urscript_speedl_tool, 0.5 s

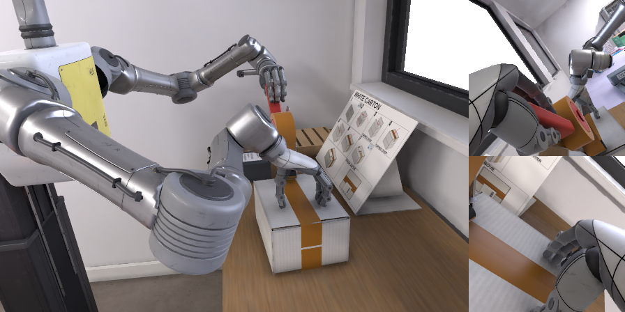R 123 425 723, 1 100 0, 99 -1 10, 73, tips 11 6 134, 25 95 135, 6 94 135, -11 97 131. L 94 252 1013, 7 77 -64, -12 64 76, 16, tips 16 -33 134, 24 -65 135, 7 -66 135, -11 -57 130. Base. Camera 1365, -3 38 92, 100 9 0

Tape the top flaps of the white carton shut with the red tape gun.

speedl(in_tool([0.000, 0.000, 0.002, 0.00, 0.00, 0.00]), a=5) # right
rq_move(71) # right
set_thumb([0.000, 0.000, 0.000]) # right
set_index([0.000, 0.000, 0.000]) # right
set_middle([0.001, 0.002, 0.000]) # right
set_ring([0.000, 0.000, 0.000]) # right
speedl(in_tool([0.000, 0.009, -0.007, 0.04, 0.00, 0.00]), a=5) # left
rq_move(251) # left
set_thumb([0.000, 0.002, 0.000]) # left
set_index([0.000, 0.000, 0.000]) # left
set_middle([0.000, 0.000, 0.000]) # left
set_ring([0.000, 0.000, 0.000]) # left
set_base([0.000, 0.000, 0.000])
